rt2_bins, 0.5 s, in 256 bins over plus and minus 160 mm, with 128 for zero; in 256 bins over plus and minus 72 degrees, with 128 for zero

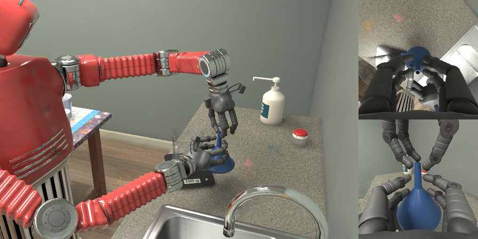R 551 326 197, 31 95 0, 95 -31 0, 23, tips 18 -21 145, 18 17 144, -18 27 146, -18 -27 146. L 563 341 251, 14 15 -98, 72 -70 0, 19, tips 18 17 147, 18 -17 146, -18 -18 147, -18 18 147. Camera 841 -622 794, -37 81 -45, 91 42 0

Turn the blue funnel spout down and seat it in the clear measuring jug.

0 128 128 128 126 121 128 207 128 128 128 128 128 128 128 128 128 128 128 128 123 123 176 124 132 128 142 128 142 128 128 114 128 128 115 128 128 142 128
